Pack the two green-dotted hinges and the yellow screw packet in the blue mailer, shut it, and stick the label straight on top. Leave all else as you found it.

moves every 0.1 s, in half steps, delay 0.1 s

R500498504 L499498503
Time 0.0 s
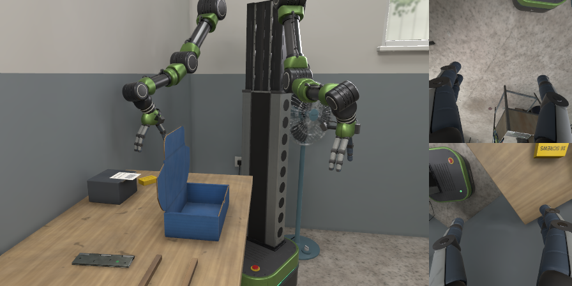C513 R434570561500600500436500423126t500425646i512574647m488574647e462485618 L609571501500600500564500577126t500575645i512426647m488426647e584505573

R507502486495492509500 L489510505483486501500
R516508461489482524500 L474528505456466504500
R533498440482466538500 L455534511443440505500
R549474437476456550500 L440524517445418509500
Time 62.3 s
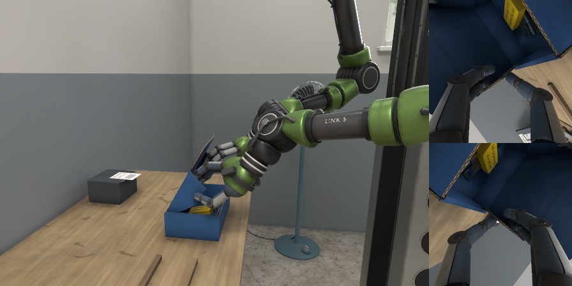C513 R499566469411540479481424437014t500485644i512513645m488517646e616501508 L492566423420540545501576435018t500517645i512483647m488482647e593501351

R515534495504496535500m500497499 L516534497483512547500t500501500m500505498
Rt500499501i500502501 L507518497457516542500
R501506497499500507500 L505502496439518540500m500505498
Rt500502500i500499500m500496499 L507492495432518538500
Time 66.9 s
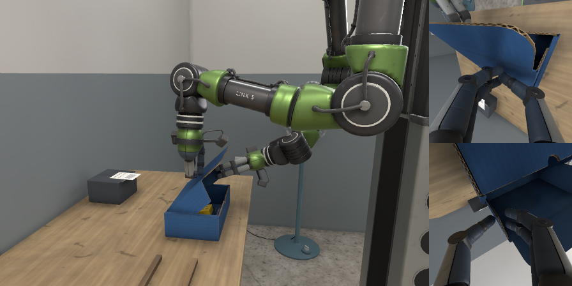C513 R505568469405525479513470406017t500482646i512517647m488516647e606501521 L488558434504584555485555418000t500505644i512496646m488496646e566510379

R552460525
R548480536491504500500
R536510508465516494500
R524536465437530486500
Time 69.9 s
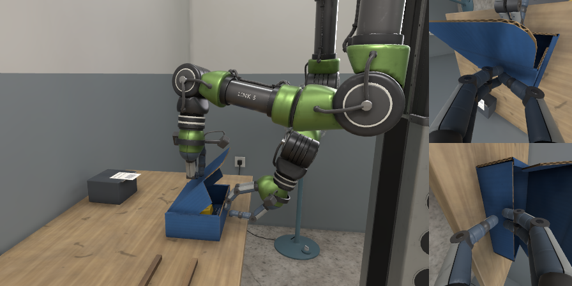C513 R512585437413547513454412507007t500487645i512511646m488511646e587509502 L489559434502584554484553417000t500504644i512496646m488496646e566510379

Rt500499501i500501501m500501501 L519536498490500513500
L517538499489498514500
R509498500 L513538499489498514500i500502500
R546498495 L509532496491498510500
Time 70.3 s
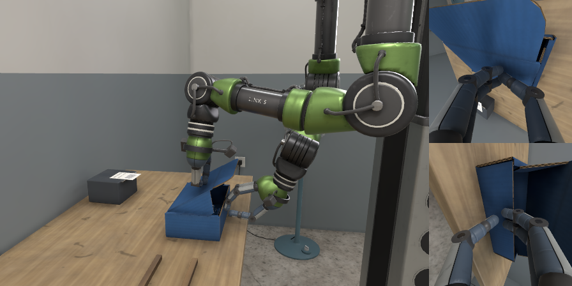C513 R512585437413547513454412507006t500488645i512511646m488511646e587509502 L492565434496587549481547414000t500504644i512496646m488496646e570510377

R584494488498500496500m500501500 L504524494493498509500i500503499
R590476487497500484500 L503518492494498507500
R570454491496500471500 L502518490494500507500
R539438499495500459500 L502518488494500507500
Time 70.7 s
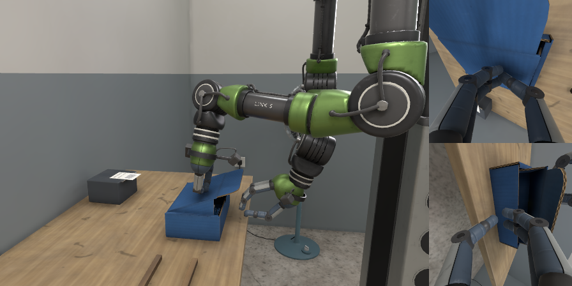C513 R524583436415551513450414508008t500487646i512511647m488512647e586508506 L492569433491589545480543412000t500504644i512496647m488496646e572510375

R517434499494500457500 L502520488494500507500
R504452500495500467500 L501524487493498509500
L497526484491498510500
R499490498 L495528483492498512500
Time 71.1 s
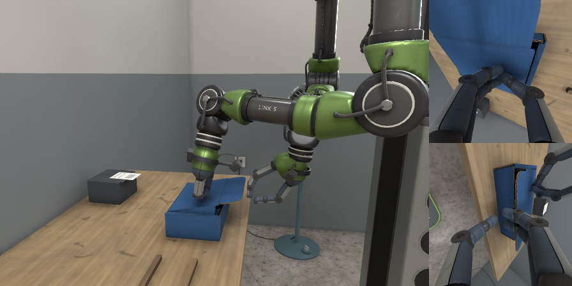C513 R527574436428569511432427510008t500487646i512511647m488512647e590507509 L492573431487590542478539410000t500504644i512496647m488496646e573509374

L493526483491498510500
L495520489
L499512494495498504500
hold
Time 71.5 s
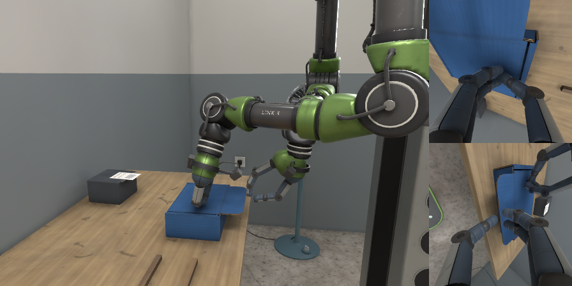C513 R527573436429570511431428510008t500487646i512511647m488512647e590507509 L491576429482591538477534409000t500504644i512496646m488496646e574509373

hold
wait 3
R500502500
R498502501
hold
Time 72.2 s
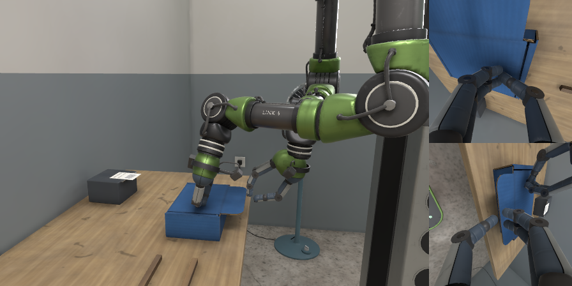C513 R527574436429569511431428510008t500487646i512511647m488512647e590507509 L491576429482591538478534409000t500504644i512495646m488496646e574509373

hold
hold
R486510502
R474522505
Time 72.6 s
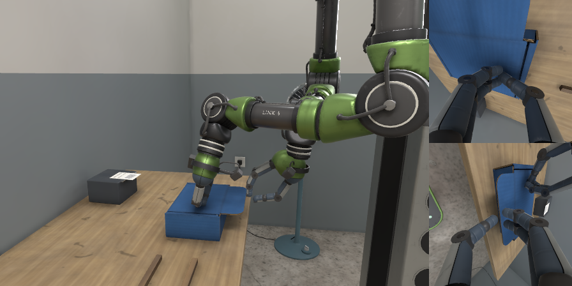C513 R527574436429569511431428510008t500487646i512511647m488512647e590507508 L491576429482591538478534409000t500504644i512495646m488496646e574509373

R467530505500498500500
R474528505 L501504497
R484522503 L501494497
R494516501501500502500 L494484501502500499500
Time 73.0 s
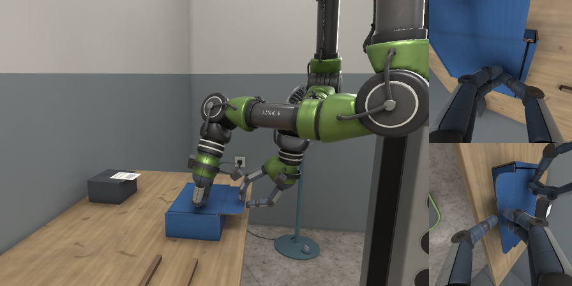C513 R522579437429569510431428510008t500487646i512511647m488512647e590508506 L491576429482591538478533408000t500504644i512496646m488496646e574509373

R497510499500500504500 L459486520512502493500
R502510499501500506500 L419492544522504486500
R501510502 L387500560531506480500
R501510502502500504500 L379506563532506479500
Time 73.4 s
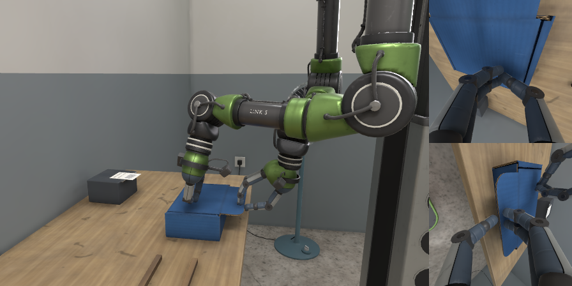C513 R521580436427568510433426510009t500487646i512513647m488512647e590508506 L483575433487588545478542412000t500505644i512496646m488496646e570510377

R498510501502500504500 L404522550528506484500
R498510501i500499499 L438538533519504489500
R498512501500500504500 L476536515
R500512500500500504500 L500522504504500498500
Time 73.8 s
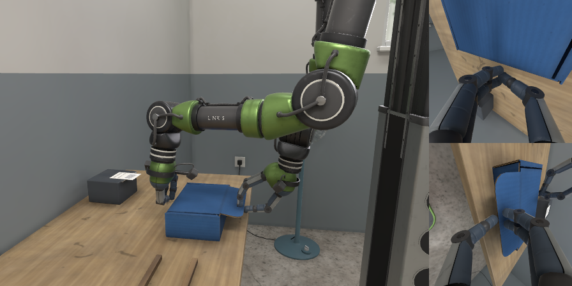C513 R521582437426566511435425509008t500487646i512512646m488512647e590508506 L468579442497581558480556420000t500505644i512497646m488496646e551509386

R496520502502500510500 L511508500
R492528501502500514500m500499500 L513504499
R484532503503500518500i500499500m500498500
R480530504502500521500
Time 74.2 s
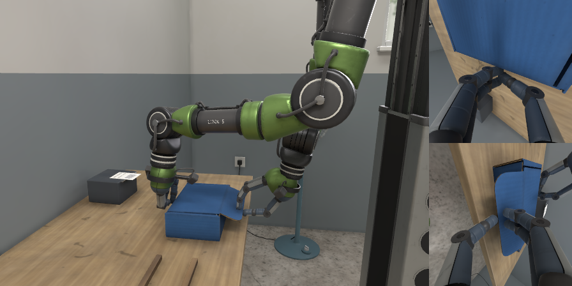C513 R520584437421561511440421509009t500487646i512513646m488513647e589508505 L469581442497581559480557420000t500505644i512497646m488496646e550508387

R477522503502500521500
R478514505503500518500i500500501 L504500500
R484496503502500510500
R490478502501500502500
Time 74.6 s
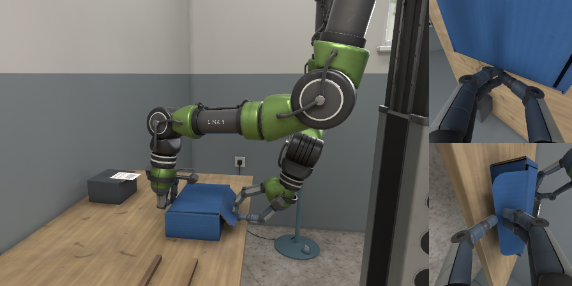C513 R517587437415551512449414507007t500486646i512510646m488510646e588509504 L469581442497581559481557420000t500505644i512497646m488496646e551509387

R494462502498500496500i500503502
R496454502498500494500t500503499i500503502m500502501
R496448500499500492500t500504499i500503502m500502501
R492444501499500487500i500503501m500501500
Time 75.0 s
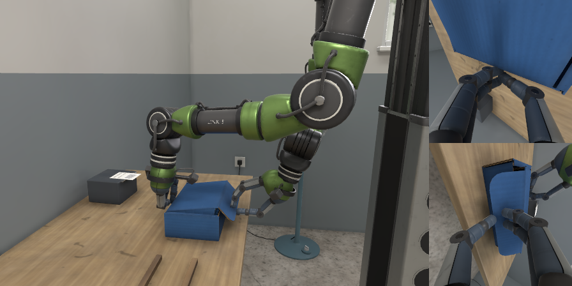C513 R517581437417554512447416507010t500484646i512511647m488511647e589508506 L469581442497581559481557420000t500505644i512497646m488496646e551509387

R487442501498500486500t500505499
R483444501499500487500i500503500
R477450503498500496500t500505499i500502500
R473460503501500506500
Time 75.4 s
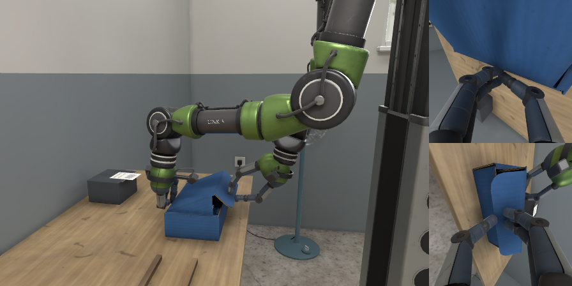C513 R515573438421560511441420508009t500486646i512513647m488512647e591508506 L469581442497581559481557420000t500505644i512497646m488496646e551509387

R473484503503500516500t500503499
R475508502503502523500i500499500
R479524502
R481530502500500504500t500502499
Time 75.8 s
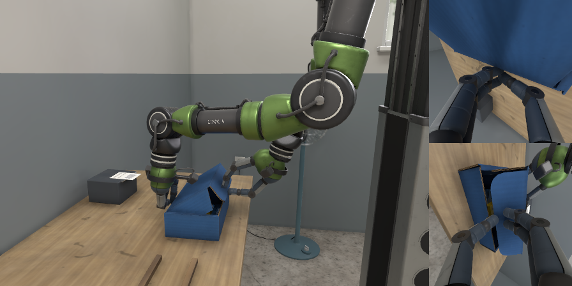C513 R510571438415552512449415507006t500489645i512512646m488511646e591508505 L469581442497581559481557420000t500505644i512497646m488496646e551509387

R487532501500500496500t500500499
R494534501499500492500t500498501m500502501
R498532501499500492500
R500532500499500492500t500498501
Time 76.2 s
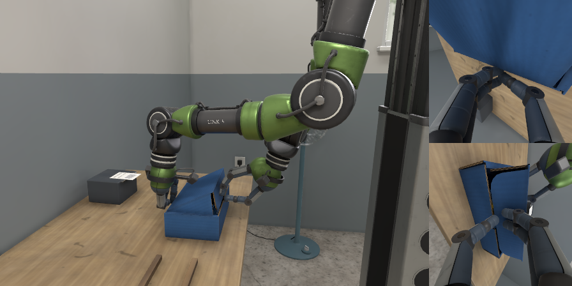C513 R509576438417554512447416508005t500488645i512511646m488511646e590508504 L469581442497581559481557420000t500505644i512497646m488496646e551509387

R502528499499500492500i500503501m500503501
R502526499499500492500
R500518500499500494500i500504502
Rm500504502
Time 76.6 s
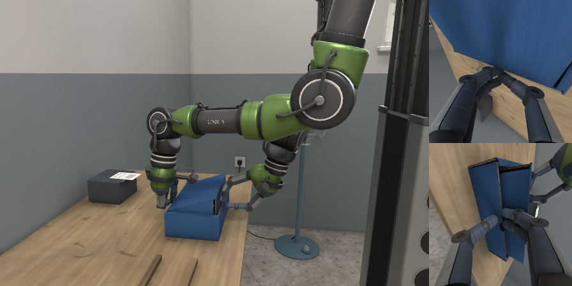C513 R510580438419558511443418508007t500487646i512511646m488511646e590509503 L469581442497581559481557420000t500505644i512497646m488496646e551509387

hold
Ri500503501
hold
Rm500502501
L507488497499500498500
L511468495498500494500
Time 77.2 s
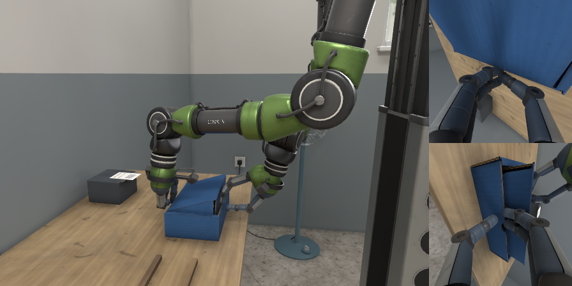C513 R510581438420558511442419508009t500487646i512513647m488512647e590509502 L469581442497581559481557420000t500505644i512497646m488496646e551509387

L531448486492500486500
L565438474482500473500
L591446469481500471500
L600460474486500478500
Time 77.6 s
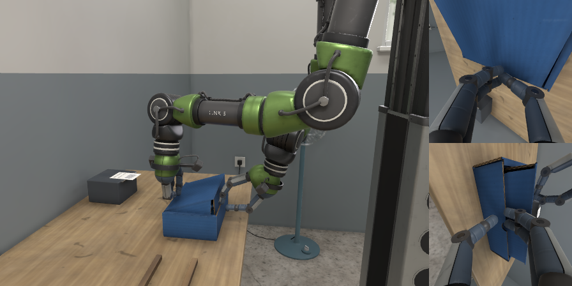C513 R509581438420558511442419508010t500487646i512514647m488514647e590509502 L475573439504584553486553417000t500505645i512497646m488496646e552509386

Ri500499500m500499500 L586484482493500488500
L561508489
R500496500 L533520495
R500490500i500498500 L516522497
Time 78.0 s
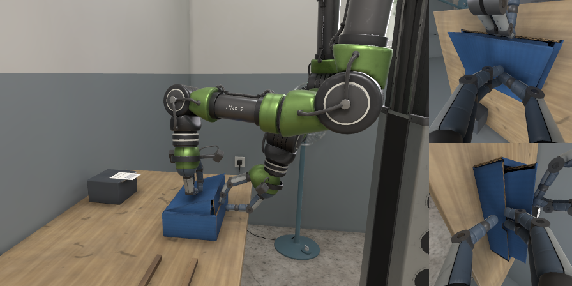C513 R510581438420558511442419508009t500487646i512514647m488513647e590509502 L489571436510586549490550414000t500505644i512497646m488496646e560510383

R514484498i500499500 L509518500t500496498i500505498m500505498
R539482494 L509516500t500487493i500512494m500512495
R564482507 L509518500t500479486i500519489m500518490
R580486533 L508520499t500480488i500518490m500517491
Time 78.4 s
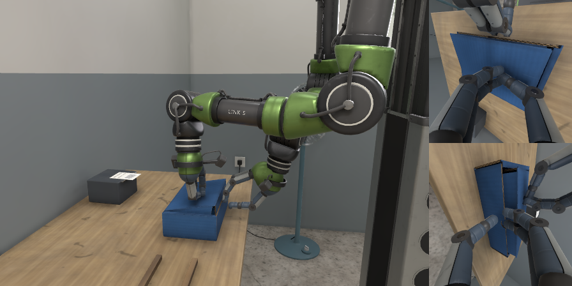C513 R513579438420559511442419508008t500487646i512512647m488512647e590508503 L490574436510586550490550414000t500502643i512497646m488498645e561510382

R551480558502500506500m500500499 L508522499t500486492i500515493m500513493
R492468571508502514500 L506524499t500490495i500511495m500509495
R436456574514502522500 L504522500t500494497i500508497m500506497
R405450572516504526500 Lt500497499i500504498m500503499
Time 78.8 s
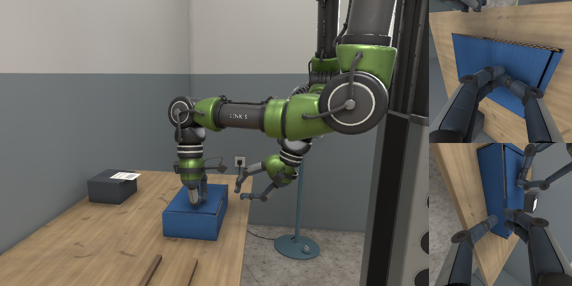C513 R518575447417555513445416506008t500487646i512512647m488512646e594506513 L491577436510586549490550414000t500501643i512498646m488498645e562510382

R394452572516504528500 L502500499t500500501i500502499m500501500
R389456576516504526500 L502484499t500499500
R387462577516504526500 L497476499500514500500
R386466580514502527500 L486476497503538501500
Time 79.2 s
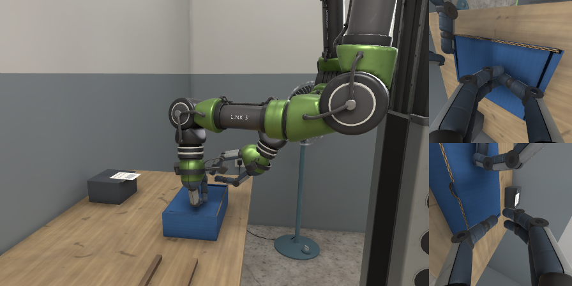C513 R500567460411541519458409500008t500487646i512512647m488512646e600506510 L491577436510586549490550414000t500503644i512497646m488497646e562510382

R384474579514502527500 L478484494503560501500t500497499i500504498m500504499
R380480576514502527500 L473492492503572501500t500496498i500505498m500504498
R378492570511502526500 L470494491503576501500
R376502565508500523500 L470494491504578500500m500505498
